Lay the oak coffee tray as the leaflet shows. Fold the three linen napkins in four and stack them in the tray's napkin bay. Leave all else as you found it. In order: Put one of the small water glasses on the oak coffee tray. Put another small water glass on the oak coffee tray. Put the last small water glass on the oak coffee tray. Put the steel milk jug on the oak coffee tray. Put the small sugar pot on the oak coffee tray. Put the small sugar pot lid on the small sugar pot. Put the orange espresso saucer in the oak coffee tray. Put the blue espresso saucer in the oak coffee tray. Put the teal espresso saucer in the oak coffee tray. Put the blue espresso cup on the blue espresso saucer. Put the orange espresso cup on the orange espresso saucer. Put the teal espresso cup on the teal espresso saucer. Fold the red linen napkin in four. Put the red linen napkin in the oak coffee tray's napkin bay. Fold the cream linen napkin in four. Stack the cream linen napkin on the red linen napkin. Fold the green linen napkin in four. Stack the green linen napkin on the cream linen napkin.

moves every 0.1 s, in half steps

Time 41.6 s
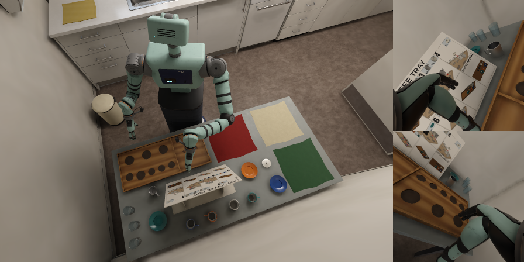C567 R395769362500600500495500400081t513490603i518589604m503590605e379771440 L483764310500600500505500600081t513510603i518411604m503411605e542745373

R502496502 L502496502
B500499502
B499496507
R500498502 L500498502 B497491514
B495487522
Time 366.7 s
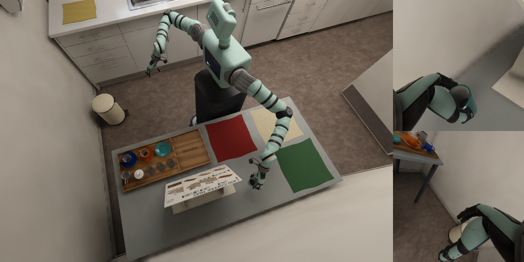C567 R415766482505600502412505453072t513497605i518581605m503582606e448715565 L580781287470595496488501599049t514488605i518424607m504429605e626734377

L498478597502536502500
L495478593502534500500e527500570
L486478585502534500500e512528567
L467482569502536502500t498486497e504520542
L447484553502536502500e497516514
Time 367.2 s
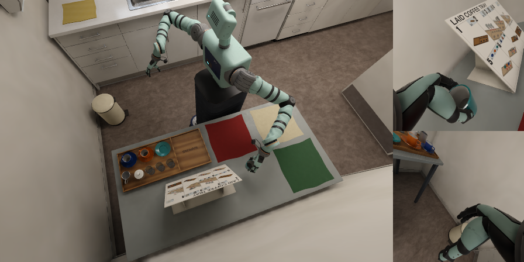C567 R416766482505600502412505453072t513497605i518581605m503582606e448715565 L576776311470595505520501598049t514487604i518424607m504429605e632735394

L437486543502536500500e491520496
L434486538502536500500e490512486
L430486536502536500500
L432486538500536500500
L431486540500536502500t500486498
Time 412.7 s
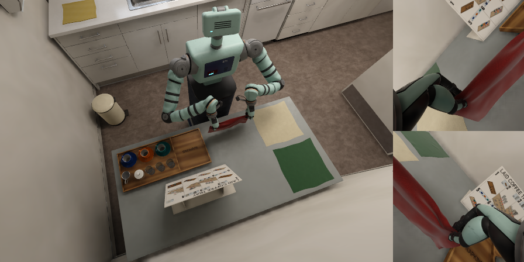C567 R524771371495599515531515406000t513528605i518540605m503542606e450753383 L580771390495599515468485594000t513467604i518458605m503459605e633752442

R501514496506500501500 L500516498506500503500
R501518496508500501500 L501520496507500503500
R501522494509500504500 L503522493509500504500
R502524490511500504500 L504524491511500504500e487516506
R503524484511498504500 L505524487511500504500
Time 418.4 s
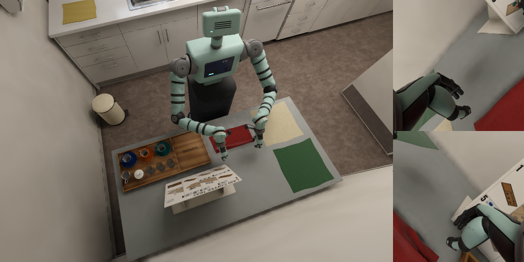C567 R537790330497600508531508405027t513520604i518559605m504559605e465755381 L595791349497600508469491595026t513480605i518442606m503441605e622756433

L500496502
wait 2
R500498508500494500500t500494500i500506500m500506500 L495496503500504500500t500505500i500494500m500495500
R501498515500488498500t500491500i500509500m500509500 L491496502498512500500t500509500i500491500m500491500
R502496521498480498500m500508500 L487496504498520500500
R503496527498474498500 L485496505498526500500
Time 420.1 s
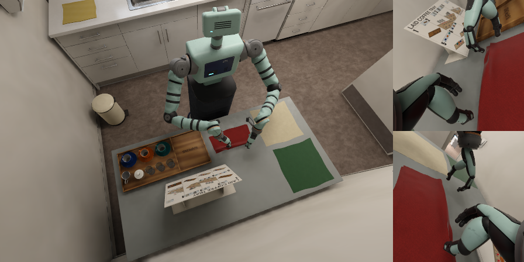C567 R542790350498600502588502452044t513511604i518568605m504568605e453755384 L582791350501600503541497591044t513489605i518433606m503432605e627752434

R506498534498466498500 L479496504496536501500
R507498536498464498500 L478496506496534501500
R511498537500464498500 L477500506498534502500
R516502536500466498500 L473504505500534502500
R520508536500466498500 L469508504500534502500
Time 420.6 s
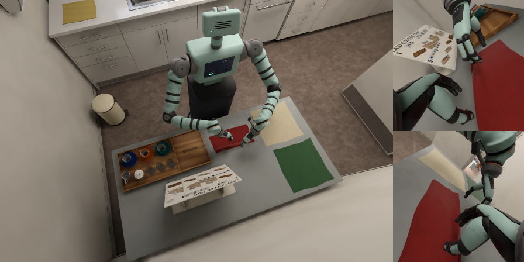C567 R545791359500600500599500484044t513511604i518568605m504568605e452754383 L576791351500600500569500572044t513489605i518433606m503432605e626751431

R524512537500464500500e524508501 L467510504498534500500
R525512537500466500500 L464512505500536500500
R525512537500466498500 L464512507500536502500
R525512537500466498500 L464512505500534502500
R526512535500466500500 L466514506500532500500
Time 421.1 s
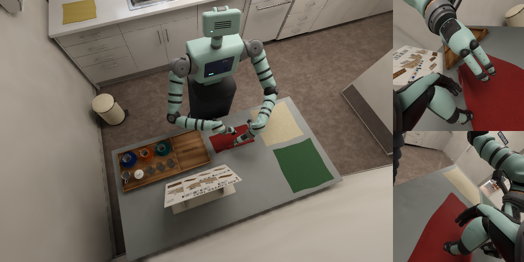C567 R552795369501600500598499517044t513511604i518568605m504568605e459755383 L566795352499600500589501545044t513489605i518433606m503432605e619751426

R519520528500474500500 L473518505500526500500
R512524521500484500500 L483522503500516500500
R506526511500492500500 L491526502498508500500
R501526504 L495526503
R500514502 L500514502
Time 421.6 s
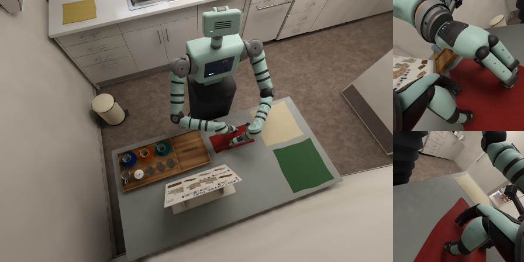C567 R555803373501600500595499531044t513511604i518568605m504568605e463758384 L562803352499600499595501532044t513489605i518433606m503432605e614753424

R500502502
hold
hold
R500498502 L500498502
R500502502 L500504502
R500504502 L500508502
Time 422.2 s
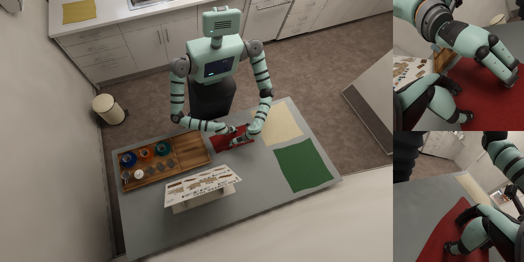C567 R555804374501600500595499531044t513511604i518568605m504568605e464758384 L562804352499600499595501532044t513489605i518433606m503432605e613753424

R500502502 L499506504
R500502502 L499506504m501500500
hold
R500504502
Rt501500501
L500504502i500499499
R500502500
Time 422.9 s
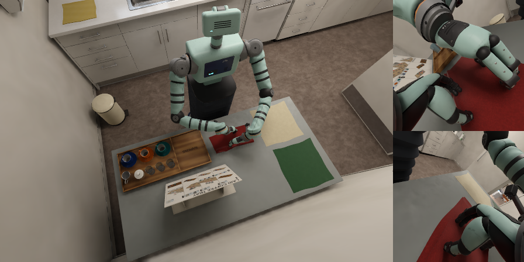C567 R555804374501600500595499531045t512511604i518567605m504568605e464758385 L562804352499600499595501532044t512489604i518433605m504433605e613753424

hold
Rt501501500 Lt501499500
Rt501501500 Li500500501m499499501
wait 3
Rt500505500i500495500m500495500 Lt501495500i500505500m500505500
hold
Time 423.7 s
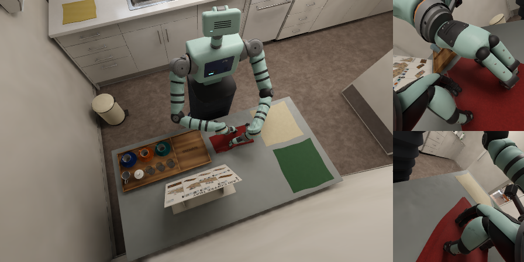C567 R555804374501600500595499531042t513511605i518566605m504566605e464758384 L562804352499600499595501532042t512488604i517434606m503434605e613753424

Ri500495500 Li500505500m500505500
Rt500505500i500495500m500496500 Lt500495500i500506500m500505500
Ri500495500m500496500 Li500506500m500505500
Rt500505500i500495500m500496500 L502504502t500496500i500506500m500505500
Rt500505500i500495500m500496500 Lt500496500i500506500m500505500
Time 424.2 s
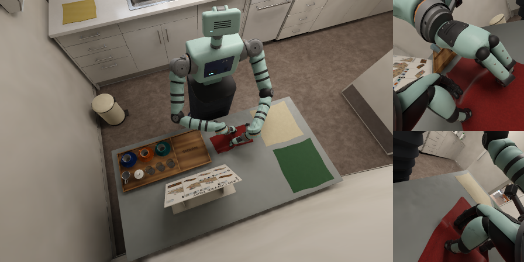C567 R555804374501600500595499531033t512514605i518559605m504559605e464758384 L562804352499600499595501532031t512485604i517441606m504442605e613753424

Rt501506500i500495500m500496500 Lt500496500i500506500m500505500
Rt501506500i500495500m500496500 Lt500496500i500506500m500505500
Rt501506500i500495500m500496500 Lt500495500i500507500m500505500
R500502502t500506500i500495500m500496501 Li500507499m500505500
Rt500507500i500494500m500496501 Lt500495500i500507499m500505500
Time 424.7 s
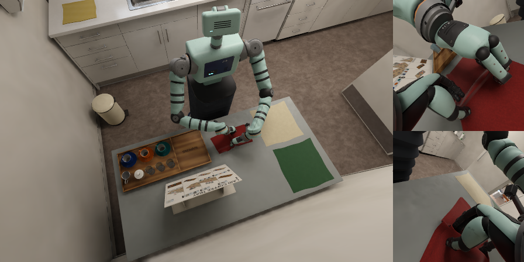C567 R555804374501600500595499531021t512519605i518552606m504554606e464758384 L562804352499600499595501532019t512481605i517449606m504449605e613753424

R500504502t500507500i500494500m500495500 Lt500494500i500507500m500505500
Rt501507500i500494500m500494500 Lm500505500
Rt501507500i500494500m500494500 Lt500493500i500506500m500505500
Rt501507500i500494500m500494500 Lt500493500i500507499m500505500
R500502502t501508499i500493498m500494499 Lt500493500i501507498m500505500
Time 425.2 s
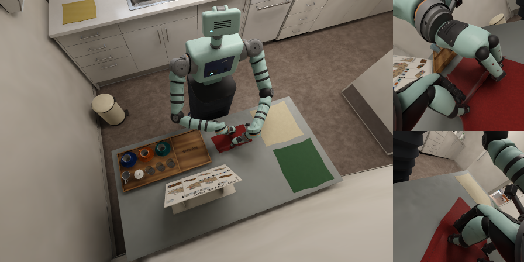C567 R555804374501600500595499531007t512526605i518545606m504546606e464758384 L562804352499600499595501532008t512477605i517457606m504455606e613753424

Rt501508499i500493498m500494499 Lt500497499m500506499
Rm500494499 Li500504499m500506500
R500504500t501504499i500499500m500494500 L500504502t500494499i499500500m500502499
Rt501510497i499495498m500498498 Lt501484496i499505498m500503498
Rt502521493i498488495m500495496 Lt502474491i498511495m500505496
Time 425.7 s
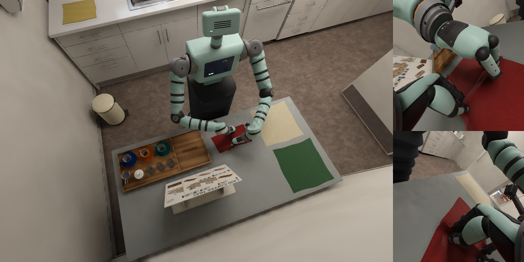C567 R555804374501600500595499531003t512526605i518540605m503542606e464758384 L562804352499600499595501532002t512475605i518460605m503459605e613753424

Rt504530488i497483491m501492495 L502504500t504468486i498516491m501508495
Rt504533486i497482490m501490495 Lt504469487
L502506502
hold
hold
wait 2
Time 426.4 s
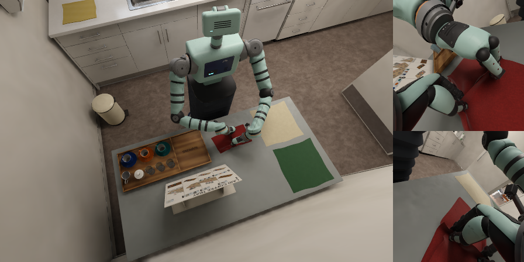C567 R555804373501600500595499531000t512529605i518540605m505542605e464758384 L562804352499600499595501532000t512471604i518459605m506460604e613753424

R500498502 L502500502
R500490502 L502492502
R500480502 L500482502
R499472504500498500500 L500472502502500498500
R499466504 L499466504
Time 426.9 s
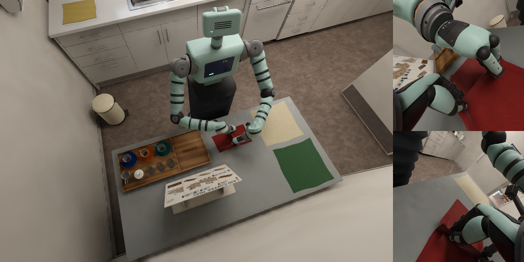C567 R555800374501600500595499532000t512529605i518540605m505542605e463757383 L562800352500600500595500532000t512471604i518459605m507459604e614752424

R497462504 L499462504
R499462504 L499462504
R499462504 L499462504
R499462504 L499462504
R499464506 L499462506500502500500
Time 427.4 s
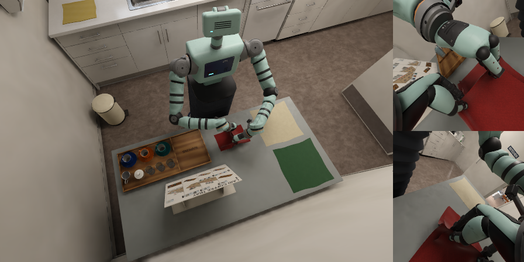C567 R555790374501600500595499532000t512529605i518540605m505542605e462752379 L562790353500600500595500532000t512471604i518459605m507459604e618748422

R497464506 L499464506
R497462506 L499464506
R499462506 L497462506
R499462506502500502500 L497462506
R497464504 L499464504
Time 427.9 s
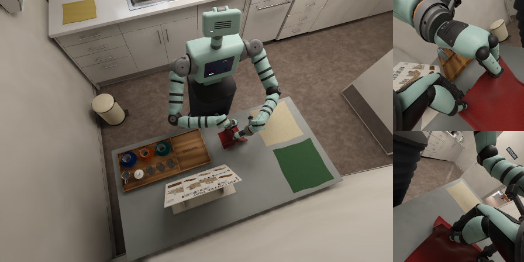C567 R554780375500600501595500532000t512529605i518540605m505542605e462747376 L561780354500600500595500532000t512471604i518459605m507459604e621744421

R499462504 L499462504
R499462506 L499462506
R497462506e501488492 L499464506
R497462506 L499462506
R499462506 L497462506
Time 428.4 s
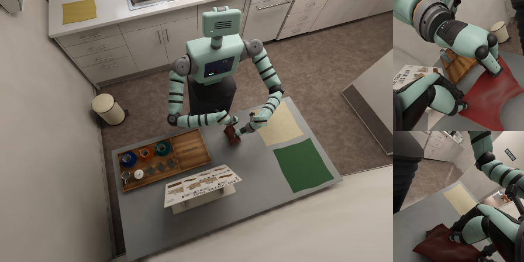C567 R554770376500600501595500532000t512529605i518540605m505542605e462742373 L561770355500600500595500532000t512470604i518459605m507459604e623739420

R499464506 L499462506
R497464506 L499464504
R499466504 L499468504
R499472504 L497472506
R499480504 L499478504
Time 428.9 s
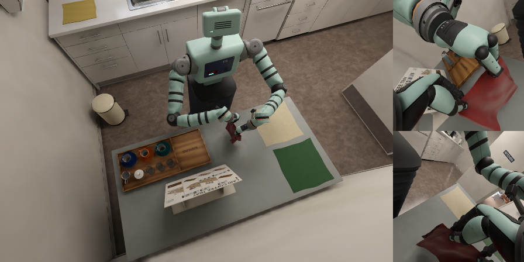C567 R554762377500600501595500532000t512529605i518540605m505542605e462736370 L561762356500600500595500531000t512470604i518459605m507459604e625734418

R497486504 L500484502
R500490502
R500494502
hold
hold
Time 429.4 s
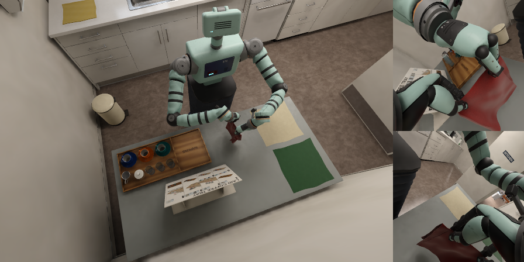C567 R553760377500600501595500532000t512529605i518540605m505542605e462735369 L561761355500600500595500531000t512470604i518459605m507459604e625733418

hold
hold
hold
hold
hold
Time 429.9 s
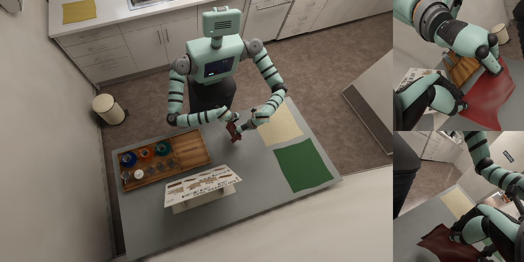C567 R553761377500600501595500532000t512529605i518540605m505542605e462735369 L561761355500600500595500531000t512470604i518459605m507459604e625733418

hold
hold
hold
hold
hold
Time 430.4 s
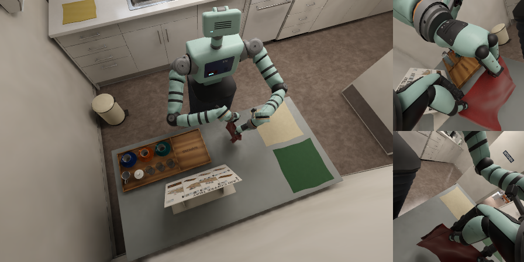C567 R553761377500600501595500532000t512529605i518540605m505542605e462735369 L561761355500600500595500531000t512470604i518459605m507459604e625733418

R499502506 L499502508
R496508511 L497508514
R494514519 L495512517
R494520523498500500500 L492518523
R491524525 L491522527
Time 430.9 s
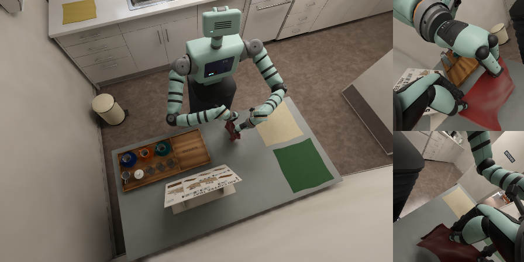C567 R552765381500600500595500532000t512529605i518540605m505542605e461738371 L559765360500600500595500531000t512470604i518459605m507459604e626736420

R491526527 L490524529
R492526529 L490526529
R492524529 L490524529
R491522525 L493520525
R492518521 L494516521
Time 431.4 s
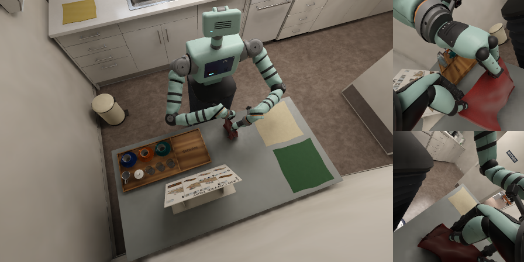C567 R550772387500600500595500532000t512529605i518540605m505542605e458743374 L557772366500600500595500532000t512470604i518459605m507459604e627741425

R495512515 L495512515
R498508512 L496508511
R499504506 L497504507
hold
hold
hold
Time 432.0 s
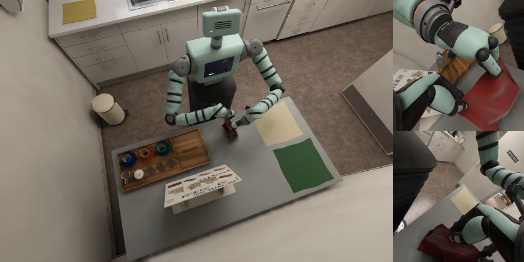C567 R550774389500600500595500532000t512529605i518540605m505542605e457745375 L557774368500600500595500531000t512470604i518459605m507459604e628743426

B500497500
L500496502 B502488500
B504476500
B506464500
B507453499
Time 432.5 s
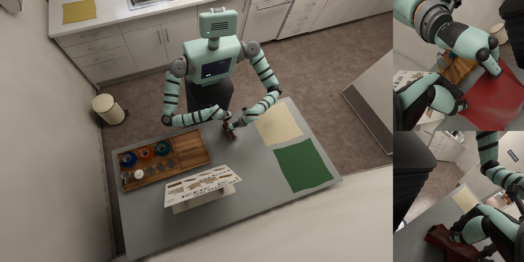C567 R542774385499600500595501532000t512529605i518540605m505542605e448745371 L549774364499600500595501531000t512470604i518459605m507459604e618743421

R488498498 B509446499
B510441499
B509439499
B509440499
B509444500
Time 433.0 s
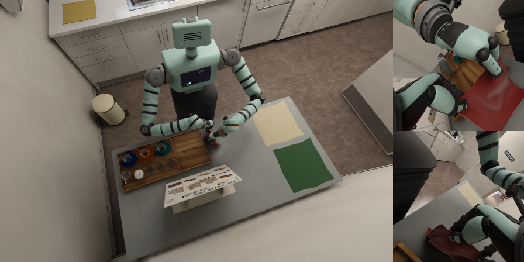C567 R511774370500600500595500532000t512529605i518540605m505542605e419745356 L518774349500600500595500531000t512470604i518459605m507459604e590743406

B508450500
B507459499
B505470499
B502483500
hold
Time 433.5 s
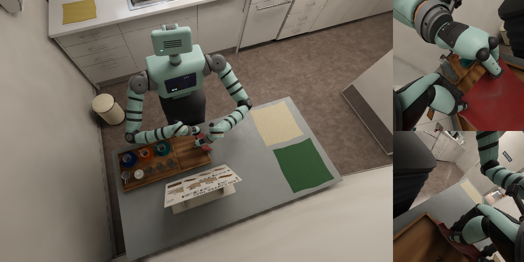C567 R492774360501600500595499531000t512529605i518540605m505542605e402745347 L499774339500600501595499531000t512471604i518459605m507459604e572743398

hold
hold
L498498500
hold
hold
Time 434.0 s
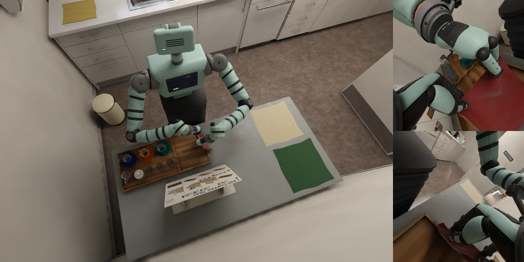C567 R494774361500600500595500532000t512529605i518540605m505542605e401745347 L501774340500600500595500531000t512471604i518459605m507459604e572743397

hold
hold
hold
hold
hold
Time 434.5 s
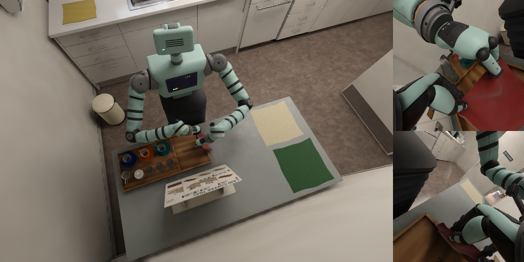C567 R494774361500600500595500532000t512529605i518540605m505542605e401745347 L501774340500600500595500531000t512471604i518459605m507459604e572743397

R494500499 L494500499500500498500
R490504498500500498500 L490504498501500496500
R486506497501500496500 L486506497501500494500
R484508497501500494500 L482508497501500494500
R480512496501500494500 L480512496501500492500
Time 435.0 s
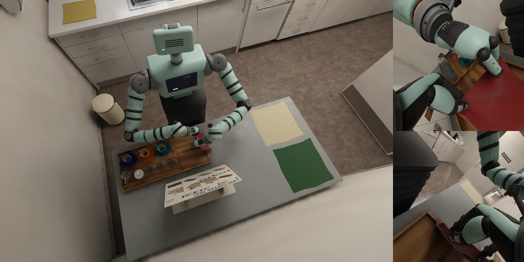C567 R491776360503600501595497532000t512529605i518540605m505542605e397747349 L498776339504600501595496531000t512470604i518459605m507459604e569743395

R478514496501500494500 L479512494501498492500
R478514496503500494500 L479512494501498492500
R479514494503500494500 L479514494502500490500
R479514494501500494500 L481514494502500490500
R480516496501500494500 L480514496501500492500
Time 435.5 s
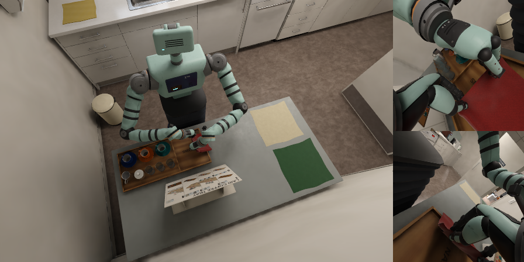C567 R485781358508600503594491532000t512529605i518540605m505542605e389750355 L492781337512599504594487531000t512470604i518459605m507459604e562742390

R482516497501500492500 L480516496501500492500
R482516497501500494500 L482518497501500492500
R482518497501500494500 L484518497503500493500
R484520497503500494500 L484518497503500493500
R484520497503500494500 L484518497501500492500
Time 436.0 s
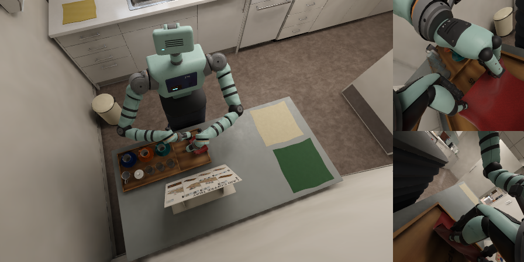C567 R480786357515599505594484531000t512529605i518540605m505542605e383753360 L488786335519598507593479531000t512470604i518459605m507459604e555742386

R484518497501500494500 L484518497501500492500
R484520497501500494500 L484518497501500492500
R486520497501500494500 L484518497501500492500
R486518497501500494500 L484518497501500492500
R484520497501500496500 L484518497501500492500
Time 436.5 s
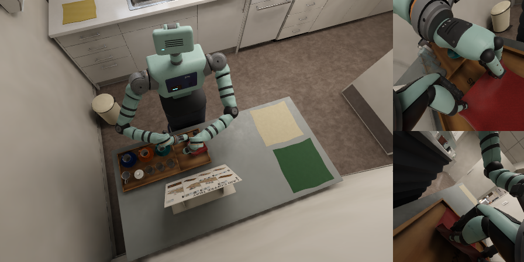C567 R476792355521598507593478531000t512529605i518540605m505542605e378755366 L483792334527596509591471530000t512470604i518459605m507459604e547742383

R484520497501500496500 L486518497501500494500
R486518497501502496500 L486518497501500494500
R484516497503500496500 L484516497
R484512497 L482512497501500496500
R484508497500500498500 L482508497
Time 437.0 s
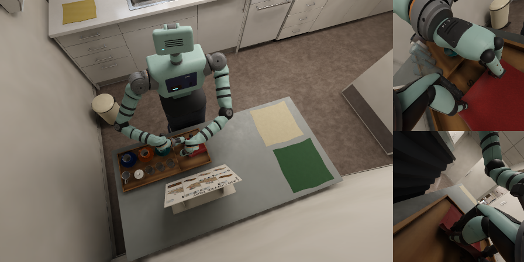C567 R472798354524597508592475531000t512529605i518540605m505542605e375757370 L479798332532594511589466530000t512470604i518459605m507459604e539742381

R484504497e491504513 L484504497
R488500498 L488500498
R492498499 L494498499
hold
L500496502
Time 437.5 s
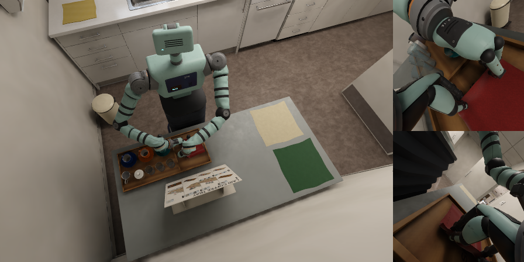C567 R469799352525597508592474531000t512529605i518540605m505542605e373757372 L476799331533594511589466530000t512470604i518459605m507459604e536742381

R502498502
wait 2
R498498502 L498498502
R494498501 L494498501
R492498500 L492498500
R494498501 L492498500
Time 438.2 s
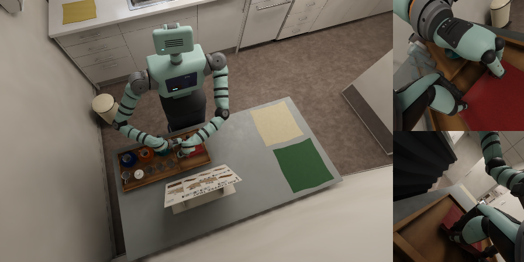C567 R467799352525597508592474531000t512529605i518540605m505542605e372756372 L474799331533594511589466530000t512470604i518459605m507459604e534742380

R496498501 L494498501
R496496501
L500496502
hold
R502498502
hold
